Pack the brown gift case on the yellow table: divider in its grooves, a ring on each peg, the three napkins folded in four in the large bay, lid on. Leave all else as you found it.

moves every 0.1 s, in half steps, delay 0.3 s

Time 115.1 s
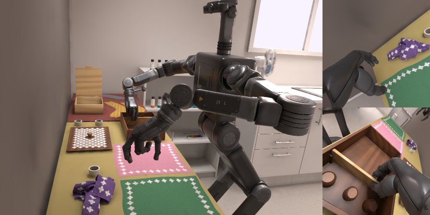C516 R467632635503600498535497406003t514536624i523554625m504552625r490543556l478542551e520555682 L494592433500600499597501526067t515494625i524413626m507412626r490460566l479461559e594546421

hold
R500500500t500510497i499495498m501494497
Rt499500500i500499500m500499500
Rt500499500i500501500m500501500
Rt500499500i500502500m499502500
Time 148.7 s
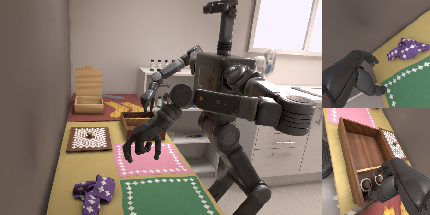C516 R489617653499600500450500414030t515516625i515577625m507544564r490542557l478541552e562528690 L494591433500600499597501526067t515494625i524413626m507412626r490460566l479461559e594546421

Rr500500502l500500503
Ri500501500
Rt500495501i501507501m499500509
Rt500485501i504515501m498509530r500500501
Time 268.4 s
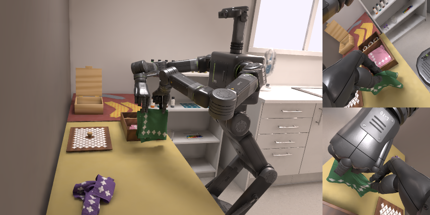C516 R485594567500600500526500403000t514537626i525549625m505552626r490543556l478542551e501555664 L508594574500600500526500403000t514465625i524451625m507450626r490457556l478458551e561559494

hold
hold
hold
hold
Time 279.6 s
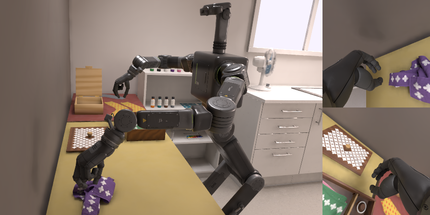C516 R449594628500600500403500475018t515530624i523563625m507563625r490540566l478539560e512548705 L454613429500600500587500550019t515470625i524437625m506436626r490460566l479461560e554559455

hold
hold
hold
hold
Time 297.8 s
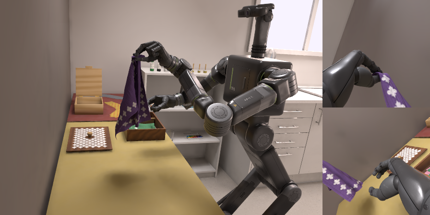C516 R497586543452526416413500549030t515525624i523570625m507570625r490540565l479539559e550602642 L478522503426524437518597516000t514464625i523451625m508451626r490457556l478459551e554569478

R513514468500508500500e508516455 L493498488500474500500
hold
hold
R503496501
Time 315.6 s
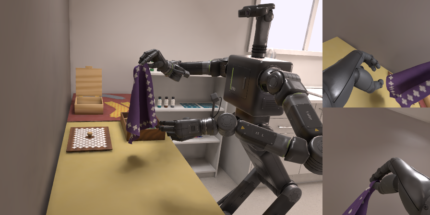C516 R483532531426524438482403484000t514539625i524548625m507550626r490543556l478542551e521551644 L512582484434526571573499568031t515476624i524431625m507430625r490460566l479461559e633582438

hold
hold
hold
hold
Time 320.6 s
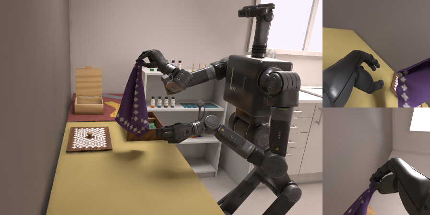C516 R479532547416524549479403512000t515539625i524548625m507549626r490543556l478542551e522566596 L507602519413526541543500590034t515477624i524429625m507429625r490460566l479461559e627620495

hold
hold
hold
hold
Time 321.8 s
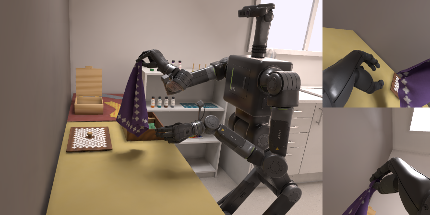C516 R479532547416524549479403512000t515539625i524548625m507549626r490543556l478542551e522566596 L507602519413526541543500590034t515477624i524429625m507429625r490460566l479461559e627620495

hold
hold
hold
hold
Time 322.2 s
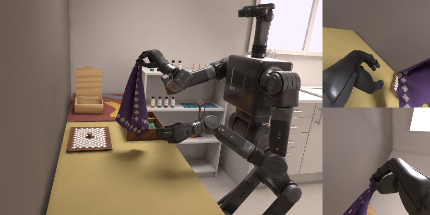C516 R479532547416524549479403512000t515539625i524548625m507549626r490543556l478542551e522566596 L507602519413526541543500590034t515477624i524429625m507429625r490460566l479461559e627620495

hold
L469502522500488500500t500499500i500501500m500501500e454502514
L437504539500478500500t500498500e409500528
L414498550501472502500t501493499i499504499m499503499r500500498l500500499e378492537
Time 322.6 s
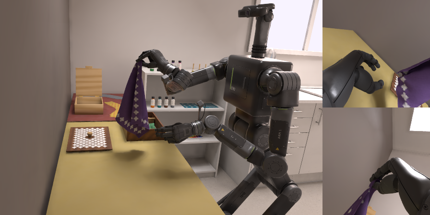C516 R479532547416524549479403512000t515539625i524548625m507549626r490543556l478542551e522566596 L507602519413526541543500590034t515477624i524429625m507429625r490460566l479461559e627620495

L417494544500476500500t500499500i500501500m499500500r500500499l501500500e390486546
L430484531500484500500t500495499i500503499m500503499r500500499l500500499e414484543
L445476517500492500500t500502501i500500501m500501501r500500501l500500501e438486533
L456470506t500497500i500501500m500501500l501500500e448484515
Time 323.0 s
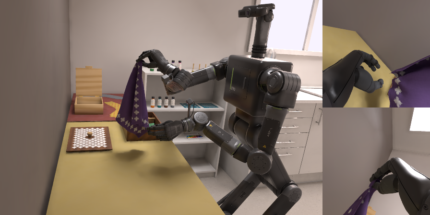C516 R479532547416524549479403512000t515539625i524548625m507549626r490543556l478542551e522566596 L493603526407525527528500596027t515473624i523431625m506431624r490460565l479461559e608619501

L462470502t500502501i500500501m500499501l501500501e451482500
L476478498e464486491
L490490499
hold
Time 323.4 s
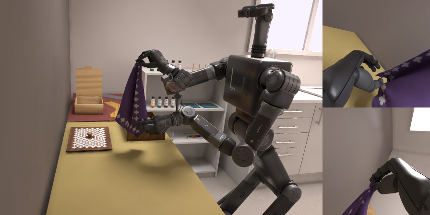C516 R479532547416524549479403512000t515539625i524548625m507549626r490543556l478542551e522566596 L483598528406525524525500597026t515472624i524432625m506432625r490460566l479461559e596616505

hold
hold
hold
hold
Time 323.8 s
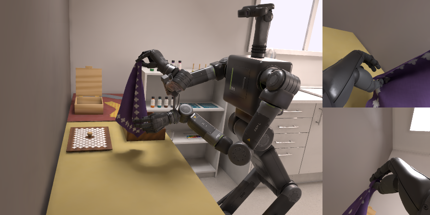C516 R479532547416524549479403512000t515539625i524548625m507549626r490543556l478542551e522566596 L481597528406526524525500597028t515474625i524432626m506431625r490460566l479461560e594615504

L502498499
hold
hold
hold
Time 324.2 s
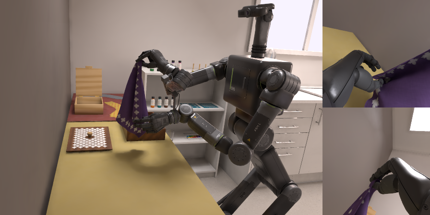C516 R479532547416524549479403512000t515539625i524548625m507549626r490543556l478542551e522566596 L481597528406526524525500597028t515474625i524432626m506431625r490460566l479461560e594615504

hold
hold
hold
hold
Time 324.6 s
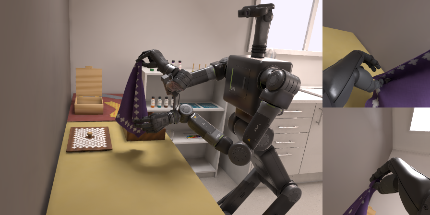C516 R479532547416524549479403512000t515539625i524548625m507549626r490543556l478542551e522566596 L481597528406526524525500597028t515474625i524432626m506431625r490460566l479461560e594615504

Lt500495500i500505500m500504500
Lt500494500i500507500m500505500
Li500507500m500505500
Lt500495500i500507500m500505500
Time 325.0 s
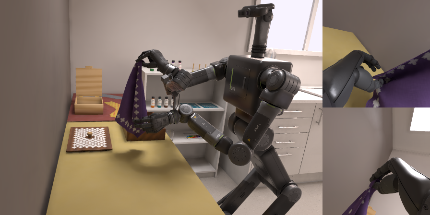C516 R479532547416524549479403512000t515539625i524548625m507549626r490543556l478542551e522566596 L481597528406526524525500597026t515473625i524433626m506432625r490460566l479461560e594615504

Lt500495500i500507500m500505500
Lt500495500i500507500m500505500
Lt500495500i500507499m500506500
Lt500495500m500506500
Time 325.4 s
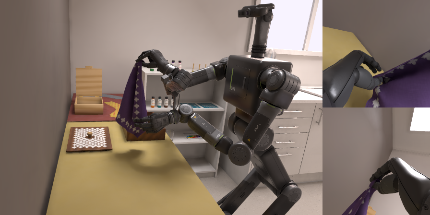C516 R479532547416524549479403512000t515539625i524548625m507549626r490543556l478542551e522566596 L481597528406526524525500597011t515466625i524443626m506439626r490460566l479461560e594615504

Lt500495500m500506500
Lt500495500i500504500m500506500
Lt500493500i500505499m500506500
Lt500493499m500506499
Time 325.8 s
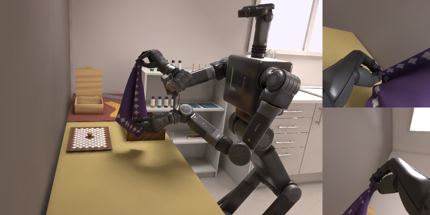C516 R479532547416524549479403512000t515539625i524548625m507549626r490543556l478542551e522566596 L481597528406526524525500597000t515461625i524448626m506446626r490460566l479461560e594615504

Lt500494498i499503499m500504498
Lt501484495i497508497m499509496r500500498l500500498
Lt502477492i496510496m499511494r500500497l500500497
Lt502475491i496511495m498512494r500500497
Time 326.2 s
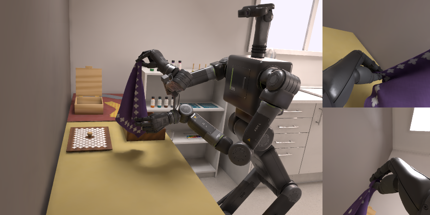C516 R479532547416524549479403512000t515539625i524548625m507549626r490543556l478542551e522566596 L481597528406526524525500597000t515461626i525450626m507449627r490460566l479461560e594615504

Lr500500497l501499497
Lr500500497
Lr500500497l501499498
Lr500500497l500500498
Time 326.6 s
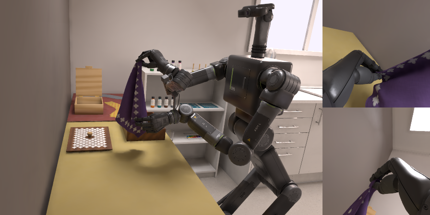C516 R479532547416524549479403512000t515539625i524548625m507549626r490543556l478542551e522566596 L481597528406526524525500597000t515457625i526449626m503455625r490460563l479461556e594615504

Ll500500498
Lr500499497l500500498
Ll500499498
hold
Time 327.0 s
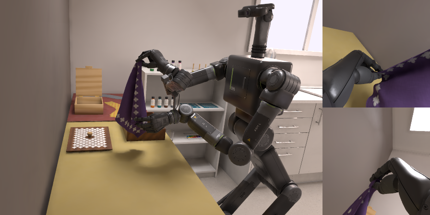C516 R479532547416524549479403512000t515539625i524548625m507549626r490543556l478542551e522566596 L481597528406526524525500597000t515457625i526449626m503455625r490460559l479460553e594615504

Lr499499499l500499499
Ll500499499
Lr500499499
R506498506500492496500e502512511 L509494492495502496500r500498499e496498479
R512498516498482489500e506530525 L519486481488508488500e493492446
R519502528499468479500e515558544 L532474464479518480500e487482402
R525504541499454472500e520564563 L542466453472526473500e487468375
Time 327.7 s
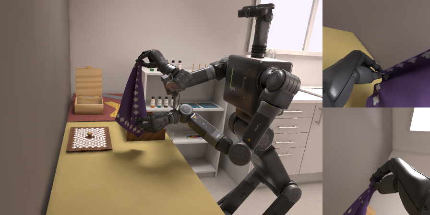C516 R479532547416524549479403512000t515539625i524548625m507549626r490543556l478542551e522567597 L481597528406526524525500597000t515457625i526449626m503455625r490458556l478458551e594615503

R529510548498444466500e521562576 L551458445466532467500e487458372
R531510547498442466500e526558573 L552454447465534465500e488452388
R530516545498442466500e528550572 L551448450462534465500e484446402
R528518542496442467500 L549448454463532466500e479440412
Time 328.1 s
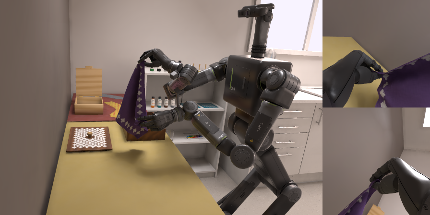C516 R482534552412538527462408505000t515540625i524548625m507549626r490543556l478542551e525578608 L488593521415543530537510592000t516456625i526449626m503455624r490457556l478458551e592610482

R528522539498442466500 L548442456463532466500e473432421
R528526534497442464500 L546442460464532464500e466426429
R531528528501456460500e507492566 L545438466464534464500i494513495
R530532522506476449500e484470524 L545438470464534464500
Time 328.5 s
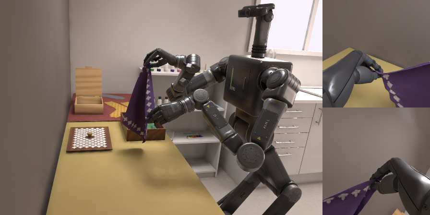C516 R487538559419558492443419488000t515540625i524548625m507550627r490543556l478542551e530586623 L499585511435568533560520578000t516455625i527448626m503457624r490457556l478458551e589599464

R531532512516496441500e465454477 L546434472464534464500
R530534503520506436500e454430474 L544436476464532464500e454400460
R530534496522512437500e447376528 L541434479464532464500t502482493e460380457
R529540498524516436500e451342565 L543434486464534464500e466370460
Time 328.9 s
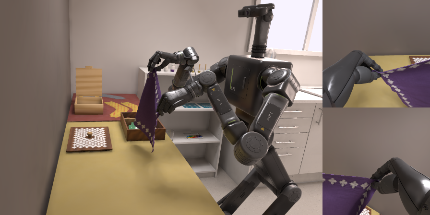C516 R494545564443579476427439471000t515540625i524548625m507550627r490543556l478542551e528582629 L508573504460588525580520557000t515454624i525447626m504457623r490457556l478458551e581583454

R526534505520516445500e469360557 L538438493470530469500e473384472
R524528504514512454500e484408528 L531450497475524475500e482406483
R516518500510506470500e492450510 L521468499483514484500e490440492
R508506498505502485500e497478502 Le496470498
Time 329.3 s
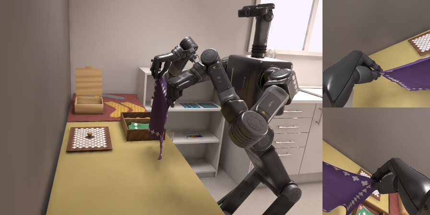C516 R500553564480598493407479471000t515540625i524549625m507550627r490543556l478542551e519557636 L517561500487599508594510534000t515453624i525447627m503457623r490457556l478458551e574560446

Rt502519493
hold
hold
hold
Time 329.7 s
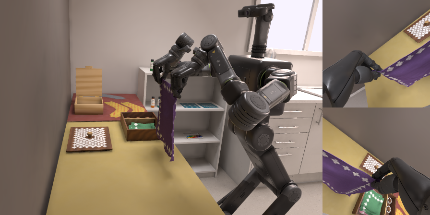C516 R503556565497600500403497475000t515540625i524549625m507550627r490543556l478542551e518551637 L521556499496600499597504525000t515452624i526447627m503457624r490457556l478458551e573552445

hold
L501498502
hold
hold
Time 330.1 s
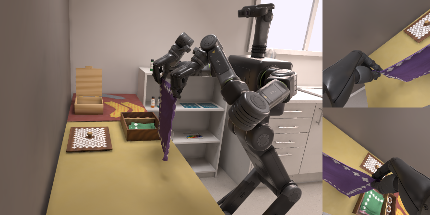C516 R503556564497600499403497474000t515541625i524549625m507550627r490543556l478542551e518551637 L521556499496600499597504525000t515452624i526447627m503457624r490457556l478458551e573552445

hold
hold
hold
hold
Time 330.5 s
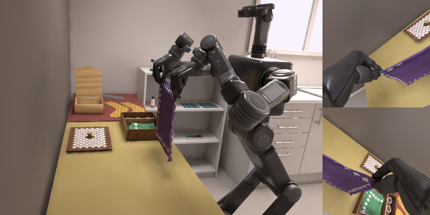C516 R503556564497600499403497474000t515541625i524549625m507550627r490543556l478542551e518551637 L521556499496600499597504525000t515452624i526447627m503457624r490457556l478458551e573552445

hold
hold
hold
hold
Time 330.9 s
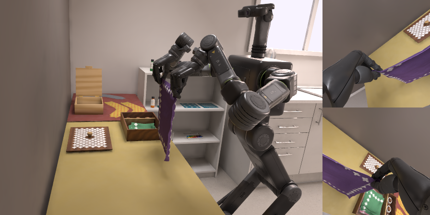C516 R503556564497600499403497474000t515541625i524549625m507550627r490543556l478542551e518551637 L521556499496600499597504525000t515452624i526447627m503457624r490457556l478458551e573552445

hold
hold
hold
hold
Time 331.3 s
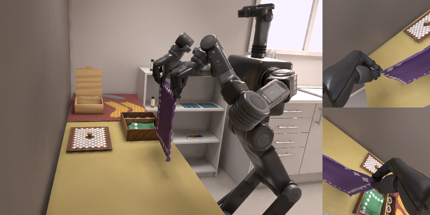C516 R503556564497600499403497474000t515541625i524549625m507550627r490543556l478542551e518551637 L521556499496600499597504525000t515452624i526447627m503457624r490457556l478458551e573552445

hold
hold
hold
hold
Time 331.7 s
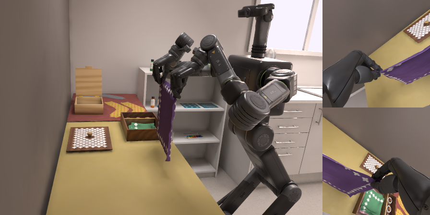C516 R503556564497600499403497474000t515541625i524549625m507550627r490543556l478542551e518551637 L521556499496600499597504525000t515452624i526447627m503457624r490457556l478458551e573552445

R501530502e506500522 L501528502e518500487
R497560499e512500539 L498560501e531500474
R486580497e515498547 L486580497e537504473
R471576492e512496535 L471576492e526518484
R453572489e509506518 L455572488
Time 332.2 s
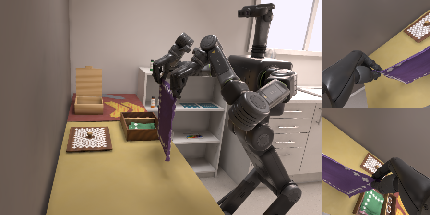C516 R503560564497600500403497474000t515541625i524549625m507550627r490543556l478542551e520551641 L521560499496600499597504525000t515452624i526447627m503457624r490457556l478458551e576552443

R441570487 L442572486
R437566485 L437566485
R437564485 L436564483
R437564485 L437564485
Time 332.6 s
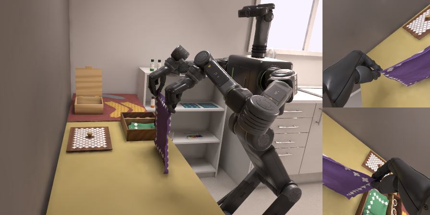C516 R496575562497600500403497474000t515541625i524549625m507550627r490543556l478542551e521552645 L514575497497600499597504525000t515452624i526447627m503457624r490457556l478458551e579557442

R437564485 L437564485e491538520
R437566482 L437564485
R438566484 L438564484
R438564484 L438564484
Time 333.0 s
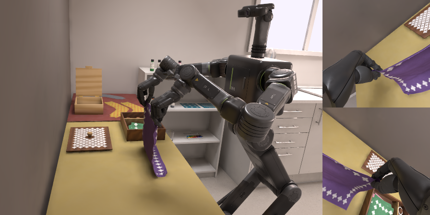C516 R483588559497600500403497474000t515541625i524549625m507550627r490543556l478542551e522558642 L501588494497600499597503525000t515452624i526447627m503457624r490457556l478458551e578563445

R437564485 L437564485
R443558483 L442558486
R449550486 L451550488
R470530490 L470530493
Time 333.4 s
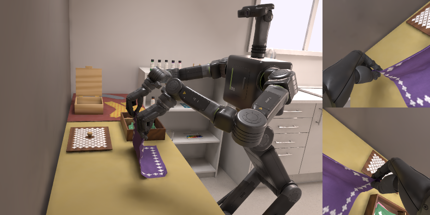C516 R471601556497600500403497474000t515541625i524549625m507550627r490543556l478542551e521563637 L488601490497600499597503525000t515452624i526447627m503457624r490457556l478458551e575568449

hold
R503498501
hold
hold
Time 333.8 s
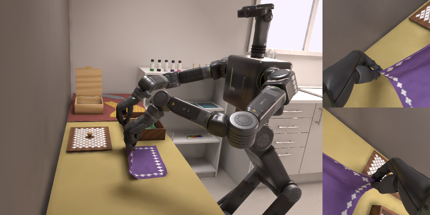C516 R462611554497600500403497474000t515541625i524549625m507550627r490543556l478542551e521566632 L480611488497600499597503525000t515452624i526447627m503457624r490457556l478458551e572571453

hold
L500498500
L500496500
L500496500
